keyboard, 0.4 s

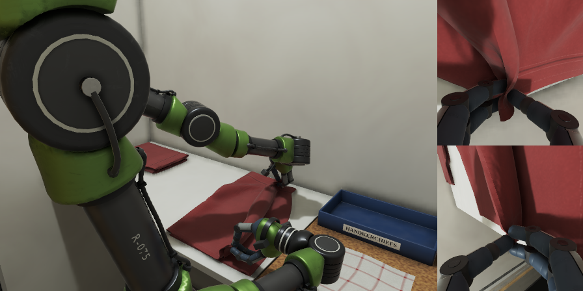R 39 533 722, -63 58 52, 43 81 -39, 0, tips 0 -5 141, 12 7 144, -12 5 144. L 213 546 1117, 8 88 47, -55 -35 76, 0, tips 0 5 142, 12 -9 145, -12 -10 146. Base. Camera 588, 0 34 94, 100 1 0

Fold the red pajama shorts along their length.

-
